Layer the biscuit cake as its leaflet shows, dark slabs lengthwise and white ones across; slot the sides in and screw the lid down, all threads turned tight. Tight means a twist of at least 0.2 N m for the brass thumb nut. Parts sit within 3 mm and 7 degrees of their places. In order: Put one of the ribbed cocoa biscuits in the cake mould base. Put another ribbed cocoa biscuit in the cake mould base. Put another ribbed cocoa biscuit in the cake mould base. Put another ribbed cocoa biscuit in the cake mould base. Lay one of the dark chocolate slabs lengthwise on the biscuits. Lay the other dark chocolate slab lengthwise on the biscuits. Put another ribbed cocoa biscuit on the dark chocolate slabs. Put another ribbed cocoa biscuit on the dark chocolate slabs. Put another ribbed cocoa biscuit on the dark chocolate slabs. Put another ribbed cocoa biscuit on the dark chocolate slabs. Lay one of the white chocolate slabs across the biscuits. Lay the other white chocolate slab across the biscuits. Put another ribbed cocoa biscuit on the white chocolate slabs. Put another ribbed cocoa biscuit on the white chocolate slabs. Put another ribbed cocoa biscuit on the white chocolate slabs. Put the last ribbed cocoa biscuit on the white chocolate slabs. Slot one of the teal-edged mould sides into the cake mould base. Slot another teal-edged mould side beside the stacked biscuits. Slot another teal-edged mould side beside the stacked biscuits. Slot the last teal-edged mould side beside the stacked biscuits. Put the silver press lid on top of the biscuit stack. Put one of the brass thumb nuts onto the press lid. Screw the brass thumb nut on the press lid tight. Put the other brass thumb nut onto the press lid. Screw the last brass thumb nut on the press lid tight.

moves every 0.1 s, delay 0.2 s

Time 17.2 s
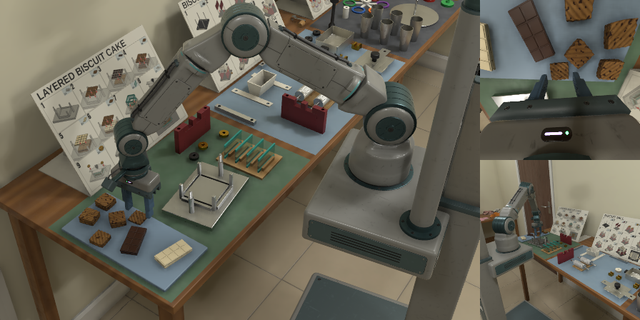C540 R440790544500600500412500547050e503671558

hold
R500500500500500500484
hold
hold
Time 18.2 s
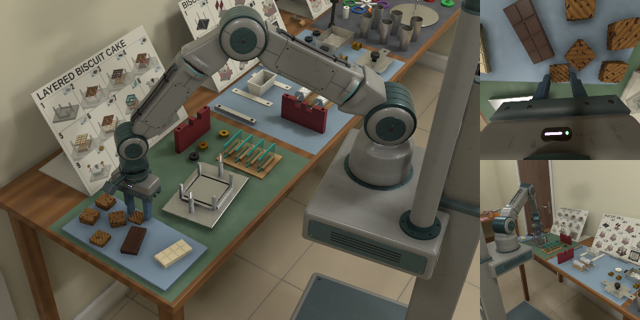C540 R440792544500600500412500547039e503672558

R511477506
R520470514
R530467522
R536465529
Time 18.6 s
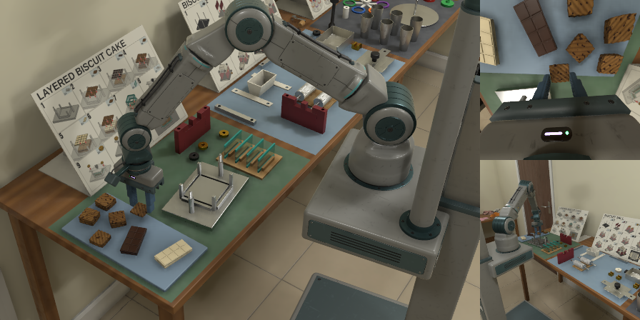C540 R443784546499600500412499547039e506667559

R538467532
R541477531500499499500
R544491527500498499500
R541505519
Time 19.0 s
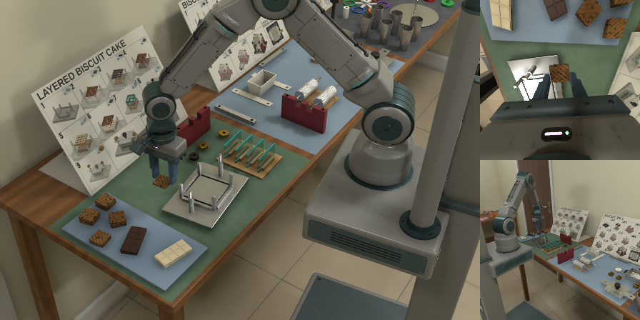C540 R458771557499600500412499547039e519652565

R533514511500499499500
R520517505500499499500
R510514502
R504509501
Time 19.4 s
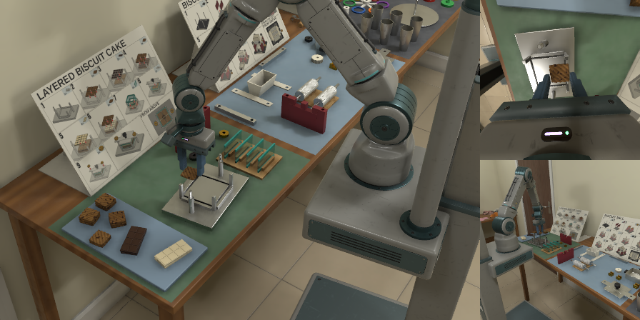C540 R474773564500600500411500545039e528645569

R501505501
R500503500
hold
hold
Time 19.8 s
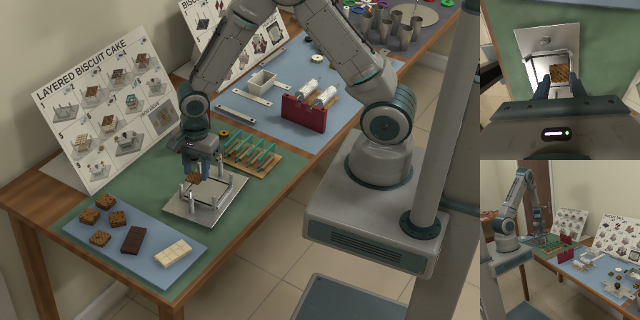C540 R475777565500600500410500545039e526646570

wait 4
R500505498
R500510497
R500517497500499500500
R500521499
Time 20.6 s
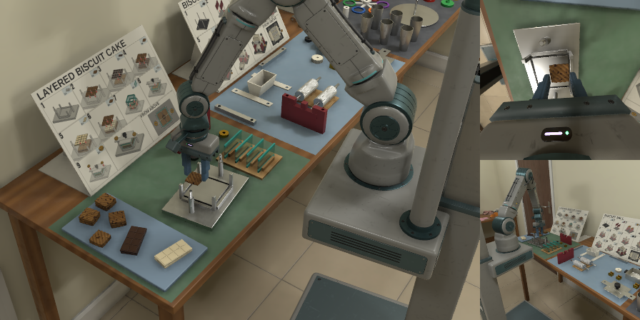C540 R475778564500600500410500545039e525647570

R500521500
R500515501
R500509500500500501500
R500505500
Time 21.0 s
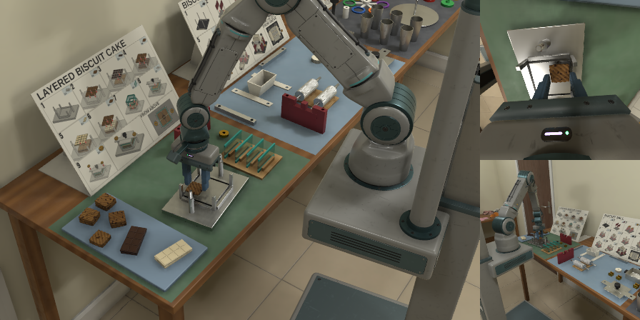C540 R475786563500600500410500544039e520652569

hold
R500502500
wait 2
R500502500500500500510
R500502500500500500506
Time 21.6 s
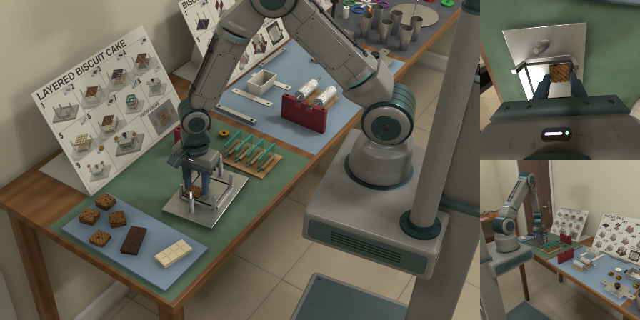C540 R475788563500600500410500544039e519653569

hold
hold
R500497501
R500494501
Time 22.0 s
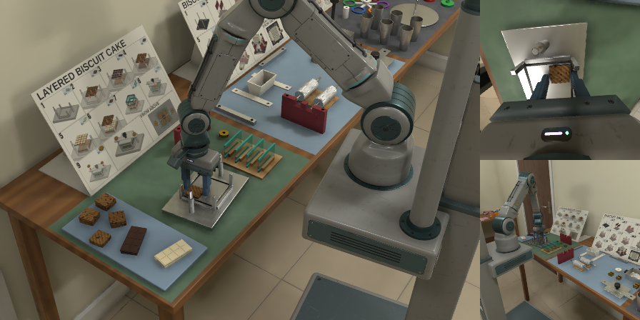C540 R475788563500600500410500544045e519653569

R500486500
R500476500
R493467496
R480464489500501500500
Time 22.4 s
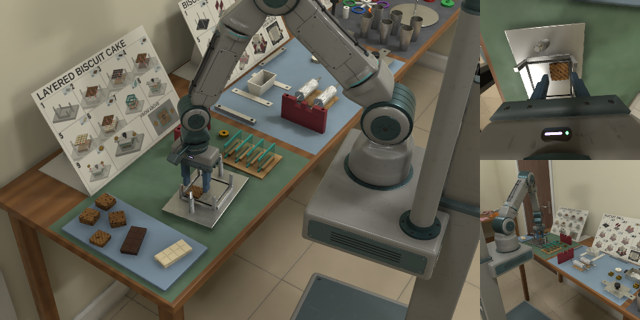C540 R475786564500600500410500544045e520652569

R465466481500502500505
R454472473500502499500
R448481468500502499500
R445488464499502500500
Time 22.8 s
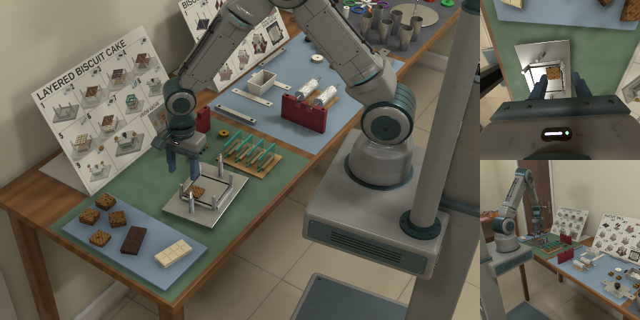C540 R465770558499600500411499545050e525647567

R446497462500502501500
R449506460500502501500
R452516459500502500500
R454524461
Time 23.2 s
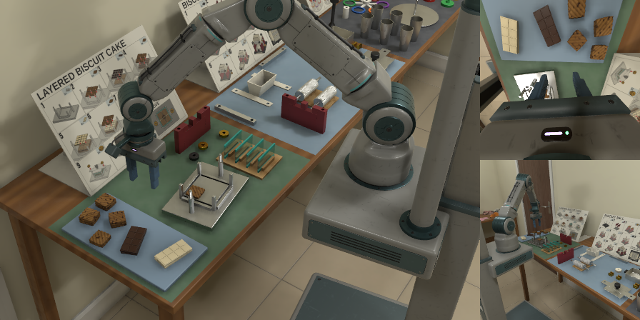C540 R443766544500600500412500548050e515656561

R460528466500501501500
R467529471500501501500
R477526479500501501500
R486521489
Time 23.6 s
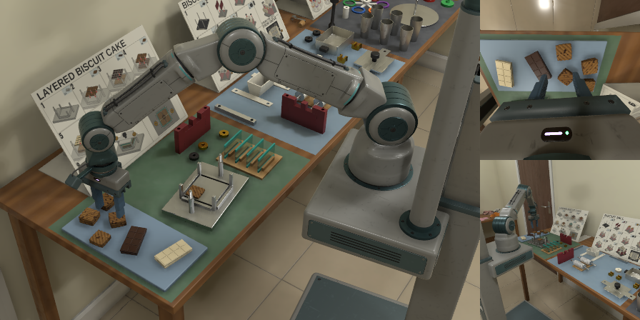C540 R425776528501600500413500550050e501675551

R494514496
R498508499
hold
R500502500
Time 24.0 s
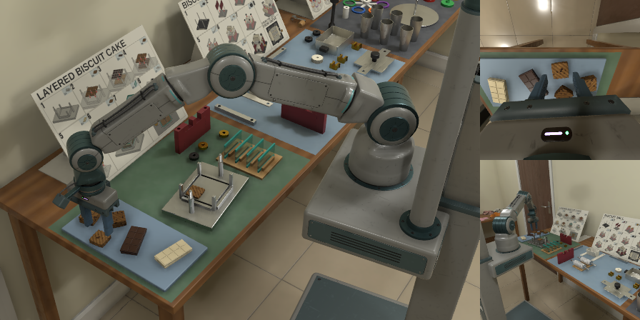C540 R419784524500600500413500550050e496687546

hold
hold
R500501500
hold
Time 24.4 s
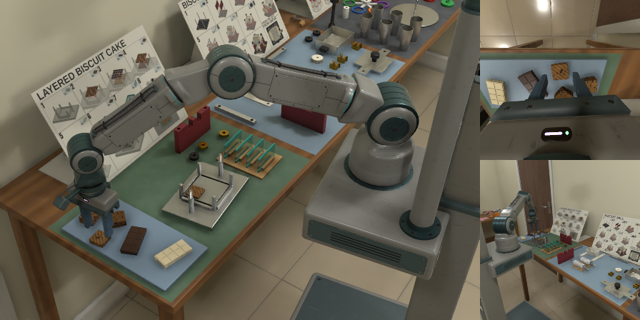C540 R419784524500600500413500550050e496688545

R500500500
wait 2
R500504500500499500500
R500508500500498500500
R500512501500498500500
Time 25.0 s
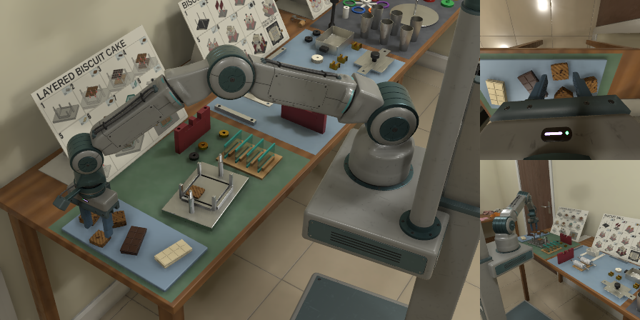C540 R419785524500600500413500550050e496688545

R500511501500498500500
R500509501
R500505500
hold
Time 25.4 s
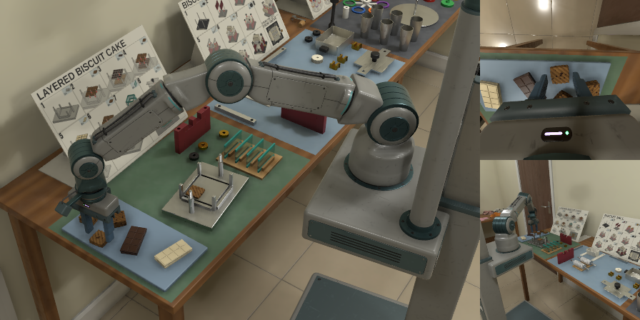C540 R419789524500600500412500547050e495690545

hold
R500500500500500500484
hold
hold
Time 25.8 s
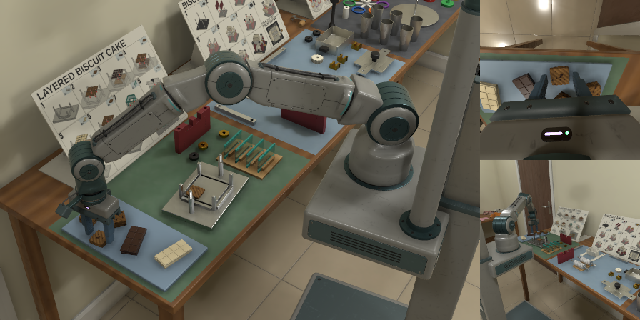C540 R419790524500600500412500547050e495691545

hold
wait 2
R501496500
R501491501
R505481504
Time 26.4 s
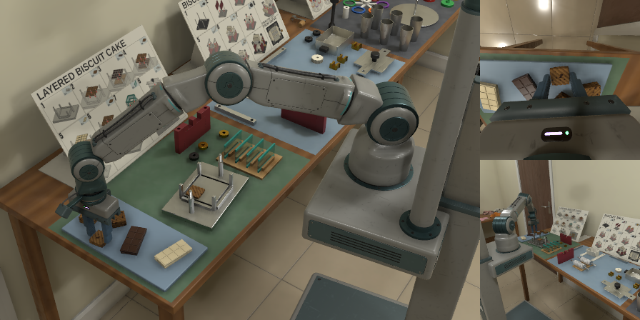C540 R419790524500600500412500547039e495691545

R512473509
R523465517500499500500
R534463525500498500500
R542465532500498500500
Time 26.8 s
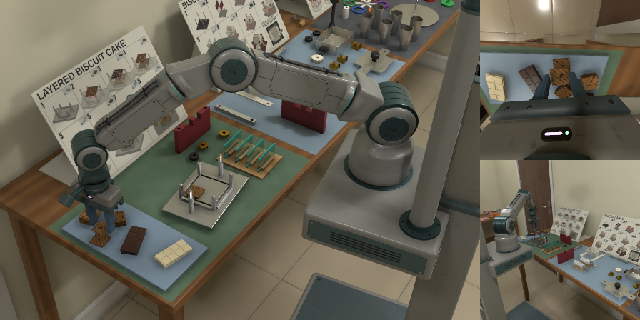C540 R422782526500600500412500547039e497684547

R547471536
R549479540500499499500
R551487542500499499500
R551495543
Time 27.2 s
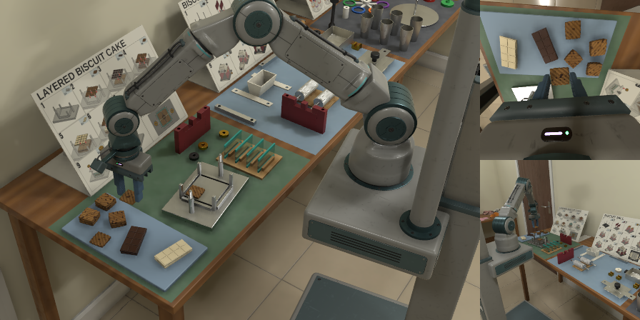C540 R440768539499600500411499545039e509662556

R551501543
R550506543
R548510541500499499500
R541514536
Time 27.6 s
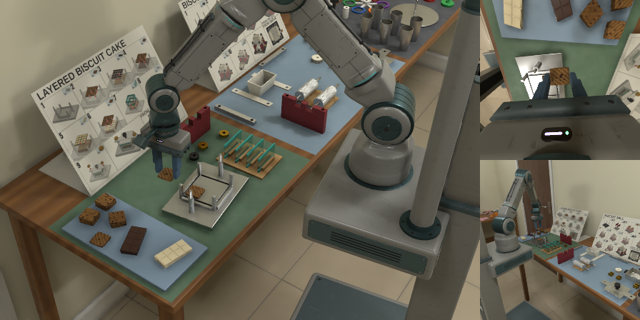C540 R459767554499600500410499545039e523648565

R533516529
R521516519
R512514510
R504510504
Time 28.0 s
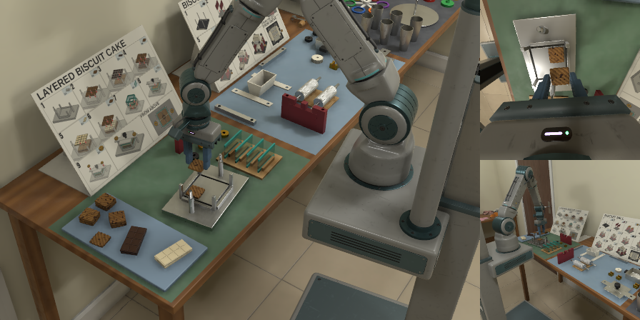C540 R477773570500600500410500544039e530644573

R501506501
hold
R500501500
R500501500
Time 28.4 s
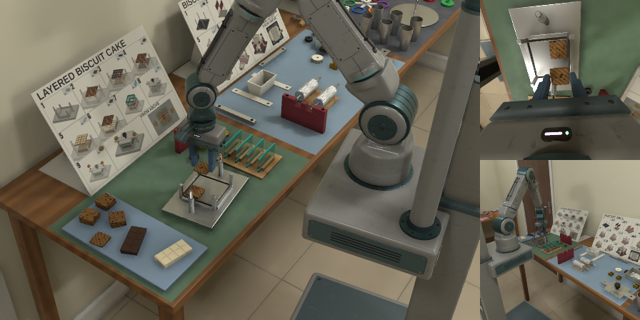C540 R479776572500600500410500544039e529645574

hold
hold
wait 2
R500505500
R500511500
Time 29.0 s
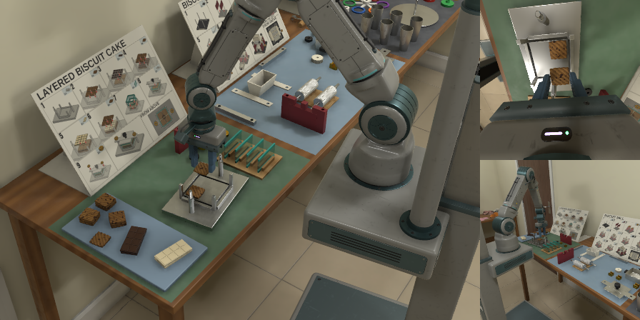C540 R479777572500600500410500544039e529645574

R500519499
R500523499
R500520499
R499514500500501501500
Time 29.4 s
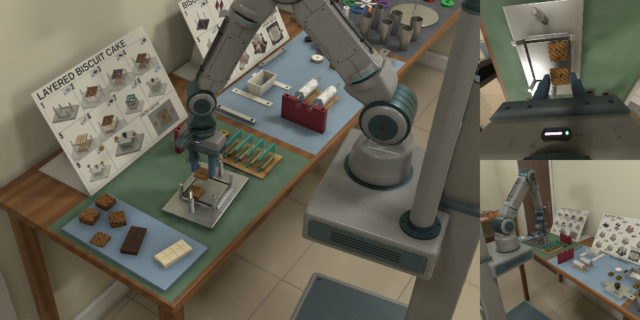C540 R479781572500600500410500544039e526648574

R499509499
R500506499
hold
hold
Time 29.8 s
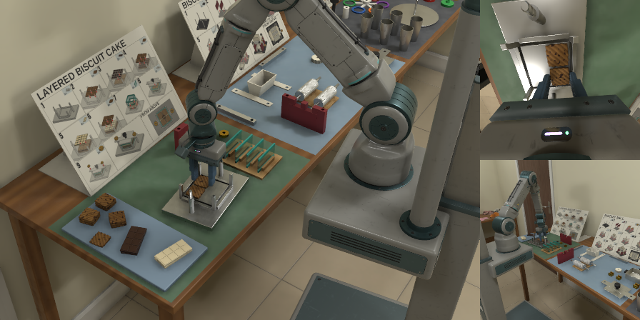C540 R479788571500600500410500545039e522652574

R500502500500500500510
R500502500500500500506
hold
hold
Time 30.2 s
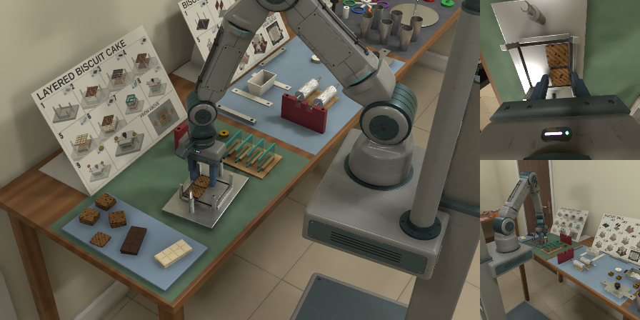C540 R479788571500600500410500545049e521652574

R500497500
R500494500
R500487500
R501478500
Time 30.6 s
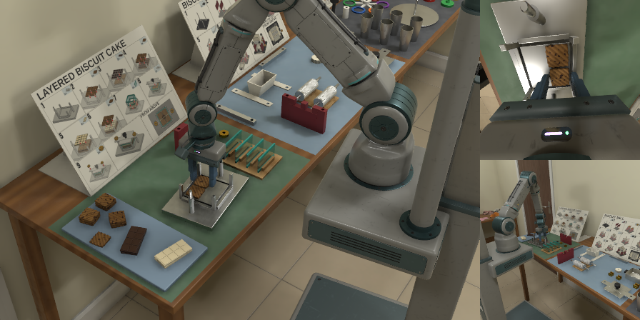C540 R479788571500600500410500544045e521652574

R496469496500502500500
R487464489500507500500
R474467480500513499505
R462474472500518499500
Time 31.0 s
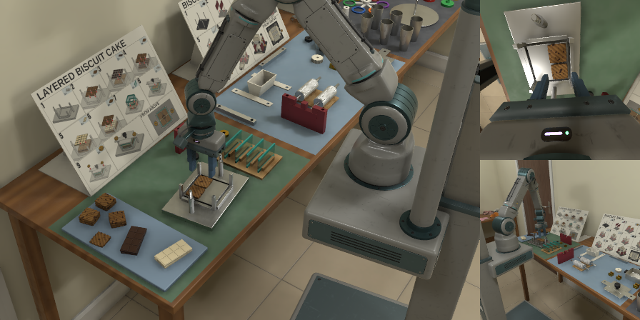C540 R478778570499600500411499547045e527647574

R453483468500521500500
R448491466500523500500
R447499467499524500500
R446506468499524500500
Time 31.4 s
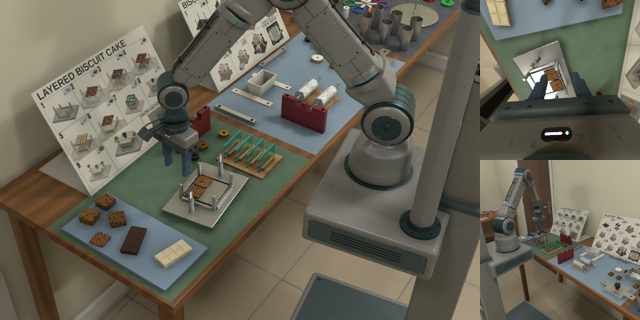C540 R461768559500600500427500568050e525646566

R448512470500524500500
R452517472500522500500
R460521477500519501500
R469523483500516501500
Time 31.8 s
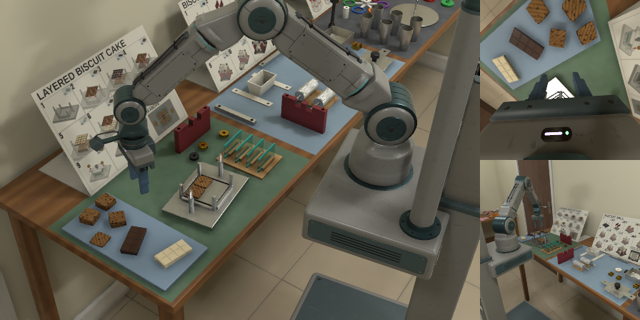C540 R439771546501600500454500589050e512659556

R480521489500511501500
R490518494500506501500
R496512498
R499507500
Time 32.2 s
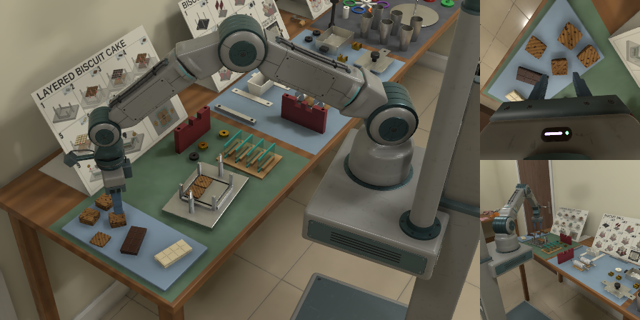C540 R428780540500600500473500596050e502673549

R499504501500500500500
R500502501
R500501500
hold
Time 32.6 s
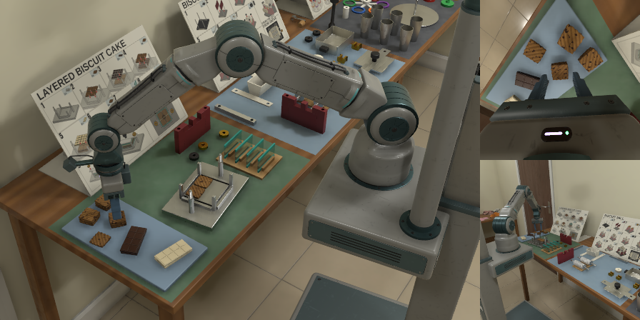C540 R427783539500600500474500597050e501676549

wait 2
R500504500
R501509500
R501512500
R501512500500501500500
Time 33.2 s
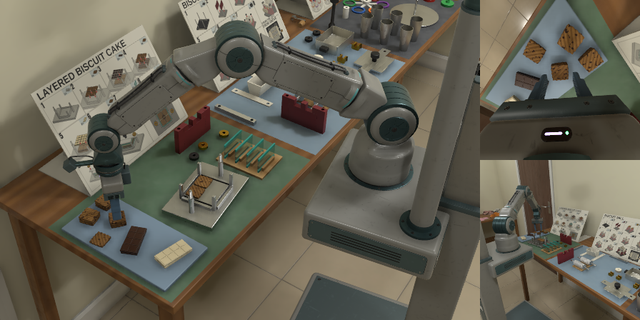C540 R427783539500600500474500597050e500676549

R500510500
R500506500
R500502500
hold
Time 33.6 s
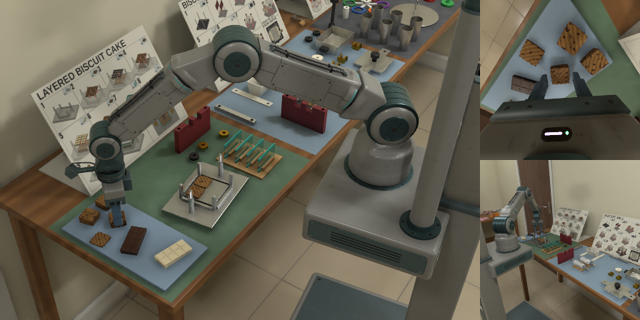C540 R427788539500600500475500597050e499679549

R500500500500500500484
hold
hold
hold
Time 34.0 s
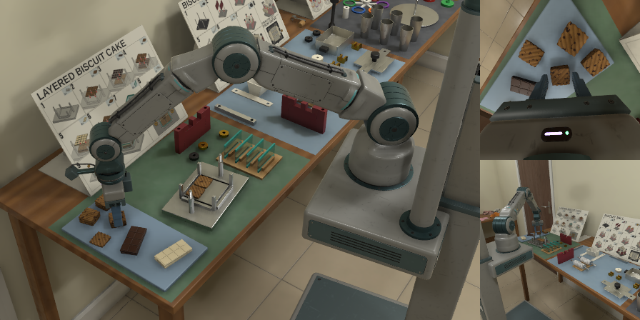C540 R427789539500600500475500597039e499679548

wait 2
R500496500
R501491501
R505481501500502500500
R512472503500506500500
R527467507500511500500
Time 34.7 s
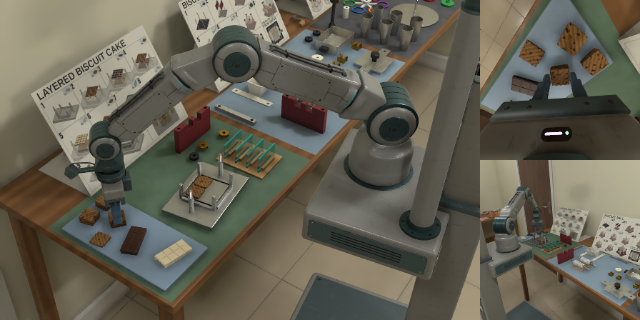C540 R427787539500600500475500597039e499678549

R540466512500515500500
R551469517500518500500e537450500
R557473521500519499500
R561480523500519499500
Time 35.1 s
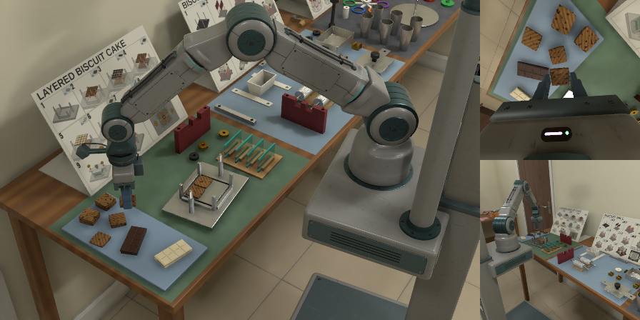C540 R437775542499600500489500599039e508663549

R562487525500520499500
R561497524500520499500
R557505520500519499500
R547514515500517499500
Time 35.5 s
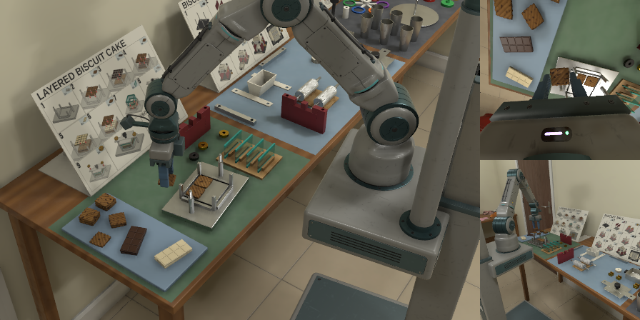C540 R462766551499600500516500599039e525645550

R536520509500515499500
R521521505500510499500
R510518501
R503512500500501500500
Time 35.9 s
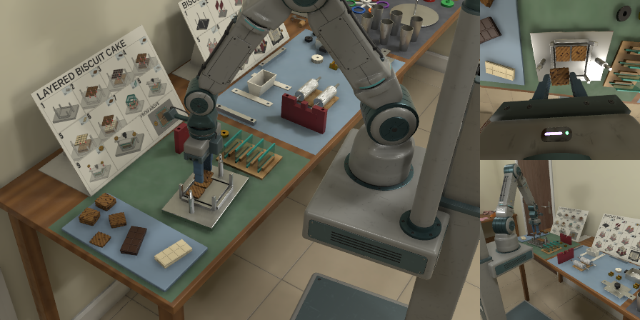C540 R482771557500600500541500591039e532640552

R501507500
R500503500
hold
hold
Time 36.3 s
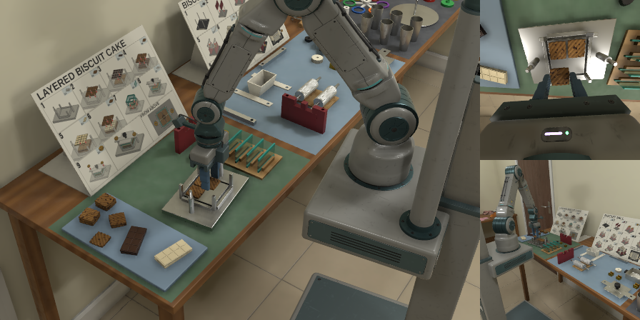C540 R484776557500600500544500590039e529642552

R500500500
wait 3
R499505500
R498511500
R499519500
R500523500
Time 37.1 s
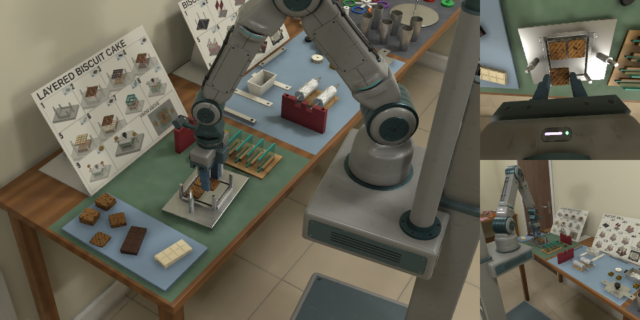C540 R484777557500600500544500590039e528643552

R500520500
R499514501
R499509501
R499506501
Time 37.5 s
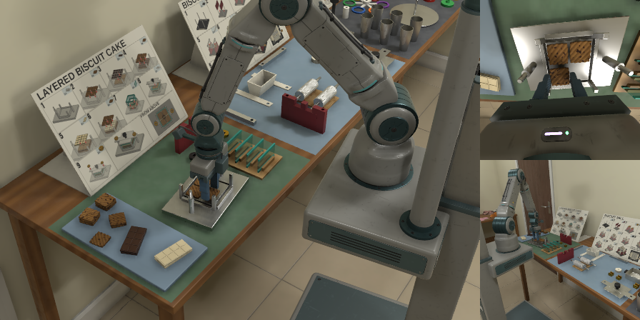C540 R484785557500600500544500590039e522648552

hold
hold
R499502500500500500510
R499502500500500500506
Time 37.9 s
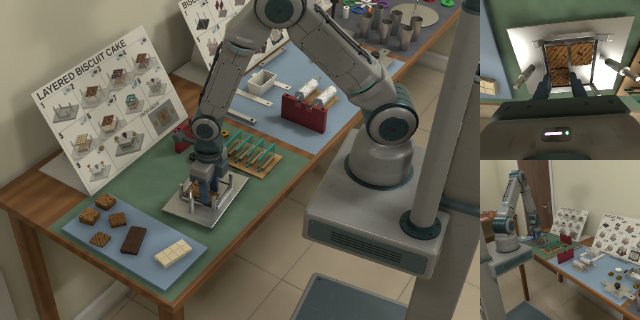C540 R483788557500600500544500590039e520649553

R500500500
R500496500
R500491500
R500483500
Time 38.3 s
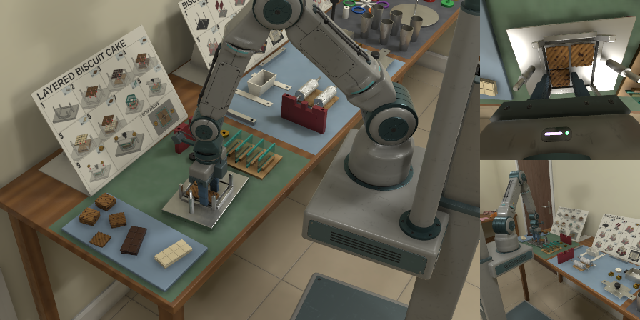C540 R483788557500600500544500590045e520650553

R500473500
R493464498
R484460495500499500505
R468466487
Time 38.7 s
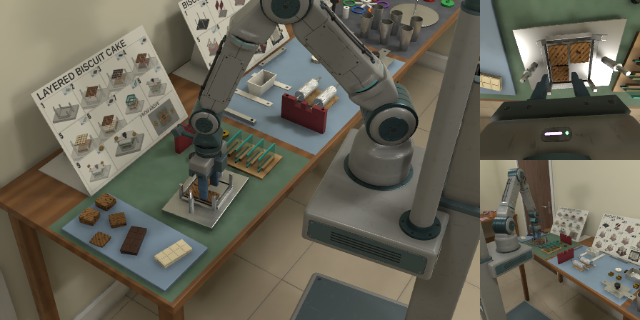C540 R483782557500600500544500590045e525645552

R454476479500500500500
R446488473500502500500
R445494471500503500500
R446499470500503500500
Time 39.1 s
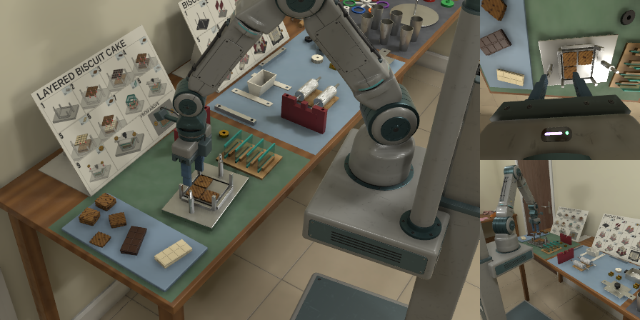C540 R471768553500600500543500590050e529643549

R446503469500503500500
R446509469
R447513469499502501500
R451519471
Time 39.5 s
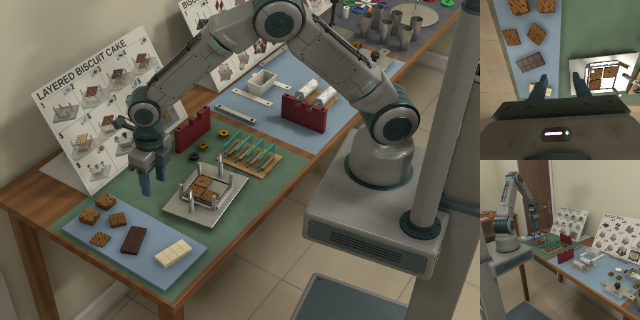C540 R448767540501600500547499588050e517653542

R455523473
R463526478
R471526484500499501500
R483522491
